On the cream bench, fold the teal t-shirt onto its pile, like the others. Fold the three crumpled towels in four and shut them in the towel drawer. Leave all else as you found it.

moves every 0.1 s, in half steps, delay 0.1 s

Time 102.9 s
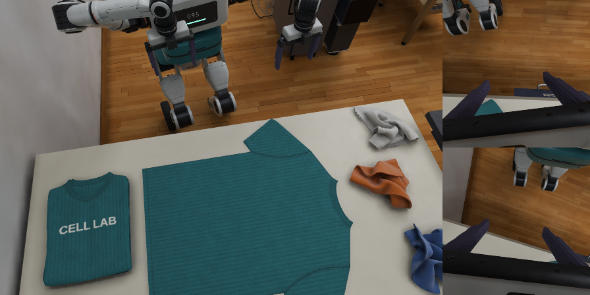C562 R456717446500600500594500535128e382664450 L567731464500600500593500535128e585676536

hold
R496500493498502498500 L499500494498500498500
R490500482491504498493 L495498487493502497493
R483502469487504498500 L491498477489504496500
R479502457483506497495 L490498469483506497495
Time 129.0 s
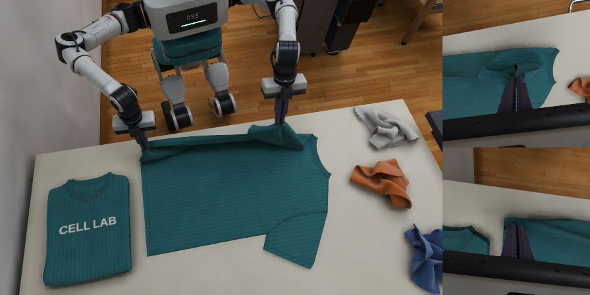C562 R428748381501600493599500515003e375685439 L547727393504597476599499515005e550679482

R522500510500496500500 L519500531502496502500 B508500483
R525500511500494500500 L523500534502494502500 B508500482
R529500511500492500500 L526500538500492500500 B509500480
R531500512500492500500 L529500541500492500500 B510500479
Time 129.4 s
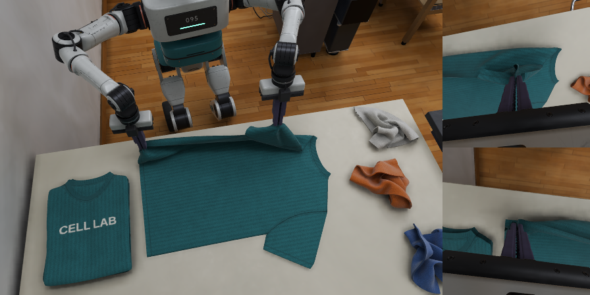C562 R426748382501600493599500513003e373685440 L545727392504597476599500514005e558676480

R535500511500492500500 L531500543500494500500e541484541 B510499478
R537500511502492500500 L534500546502494500500 B510499478
R537500513500492500500 L534498548502492500500 B511500477
R541500512500492500500 L538500547500490500500 B511500477
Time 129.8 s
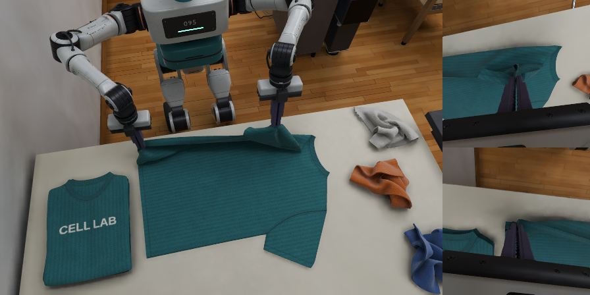C562 R425748382501600494599500513003e371684440 L543727392504597476599499513005e565673478

R543500510500492500500e525490493 L540500545500490500500 B510500478
R541500510500492500500 L538498545502492502500 B510500479
R539500510500492500500 L536500546502492502500 B510500479
R538500509500492500500 L535500542502492500500 B509500481
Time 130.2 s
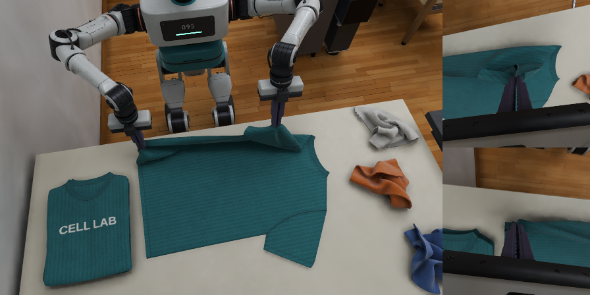C562 R425748382500600494599501512003e371683439 L544727391503597476599500513005e572674475

R536500507500492500500 L533500540502492500500 B508500483
R534500505500492500500 L532500538500492500500 B507500484
R531500504500492500500 L531500532500494500500 B506500486
R527500505500494500500 L526500529500494500500 B505500488
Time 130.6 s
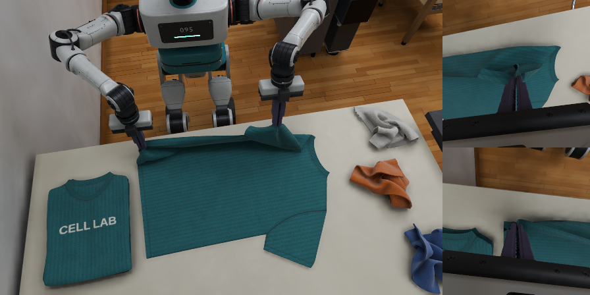C562 R426748382500600494599501513003e372683439 L545727392503597476599500514005e577675474

R525500503500494500500 L524500526500494500500 B504500491
R522500500 L520500520502496500500e512498520 B503500494
R518500498500496500500 L515500515502496500500 B502500496
R516500499 L512498510
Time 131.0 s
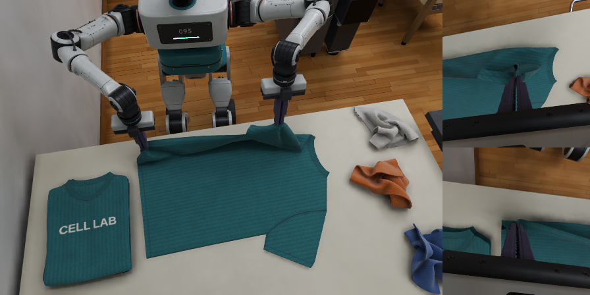C562 R428748381500600494599501515003e374683438 L547727393504597477599500515005e579675474

R512500500500498498500 L512498510500498500500 B501500500
R509500502 L510500510 B502500500
R505500505500498500500 L506500509 B503500500
R502500508 L502500510 B505500500
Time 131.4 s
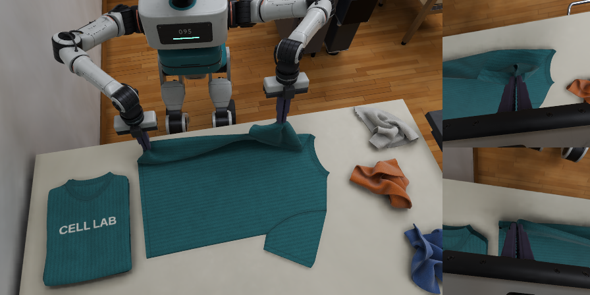C562 R430748381501600494599500516003e375683437 L549727395504597477599500516005e581676475

R500500512 L500500512 B506500500
R499500515 L499500515 B507500500
R497500517 L497500517 B508500500
R498498519 L498500519 B509500500
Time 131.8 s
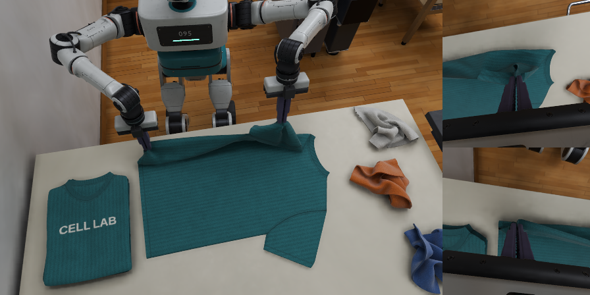C562 R430748381501600493599500516003e373682435 L549727395504597476599500516005e583676475

R500500520e492488510 L500500520 B510500500
R498500523e490490510 L499500525 B511500500
R497500525 L499500527 B512500500
R497500527 L497500527 B513500500
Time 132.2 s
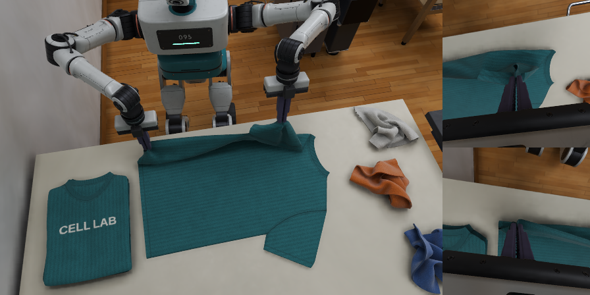C562 R430748381501600493599500516003e370680432 L549727395504597476599500516005e585678473

R500500529 L497500527 B514500500
R498500531 L498500529 B515500500
R498500531 L498500531 B515500500
R498500531 L499500533e509500523 B515500500
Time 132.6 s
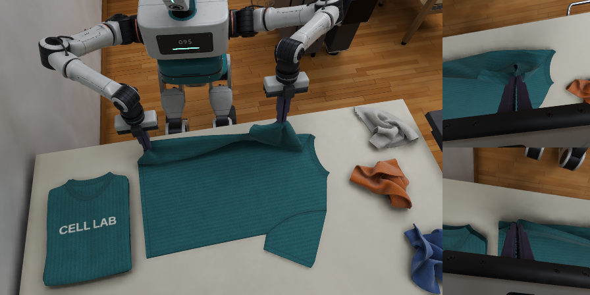C562 R430748381501600493599500516003e367680428 L549727395504597476599500516005e588679471

R499500533 L499500533 B516500500
R497500535 L499500533 B516500500
R497500533 L499500533 B516500500
R499500535 L497498535 B516500500
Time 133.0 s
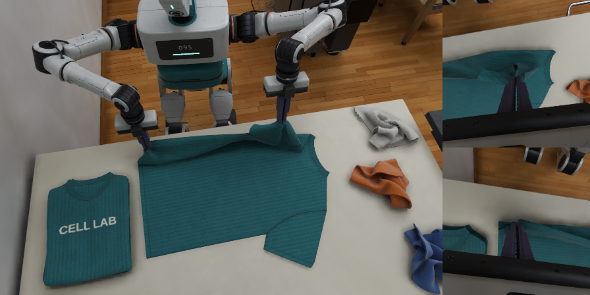C562 R430748382501600493599500516003e364679423 L549727396504597476599500516005e591681469

R499500535 L497498535 B517500500
R497500533e488492513 L499502533 B517500500
R497500533e490490512 L499502533 B516500500
R499500533 L499500533 B516500500
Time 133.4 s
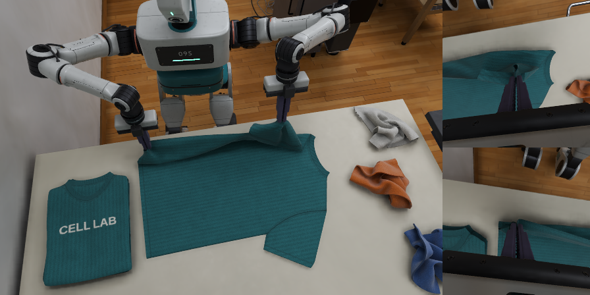C562 R430748382501600493599500516003e362678418 L549727396504597476599500516005e594683465

R497500533 L499498533 B516500500
R498502531 L498500531 B515500499
R498500531 L498500531 B515500499
R498498529 L498500529 B514500500
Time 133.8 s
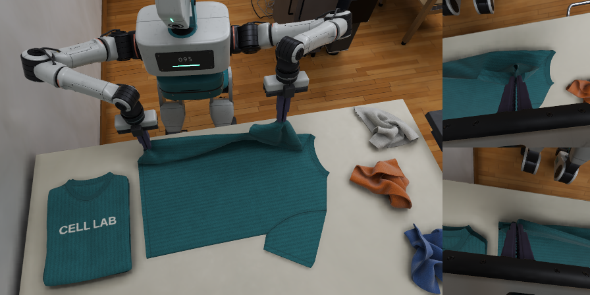C562 R430748382501600493599500516003e360677414 L549727396504597476599500516005e596686462

R497500527 L497500527 B513500501
R499500527 L499500527 B512500500
R499500525 L499500525 B512500500
R498500521 L498500521 B511500500
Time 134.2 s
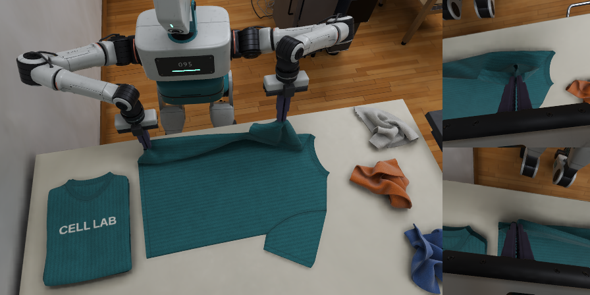C562 R430748382501600494599500516003e358677410 L549727396504597476599500516005e598689459

R498500519 L500500518 B510500500
R500500518e498492509 L500500518 B508500500
R499500516 L499500516 B507500500
R498500513 L498498513 B506500500
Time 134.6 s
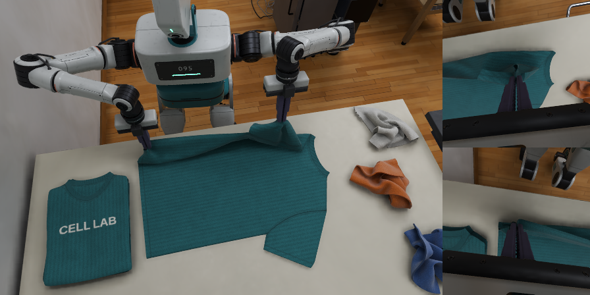C562 R430748383501600494599500516003e358676408 L549727396504597476599500516005e599691457

R500500510 L500500510 B506500500
R500500508 L500500508 B504500500
B503500500
R498500502 L499500504
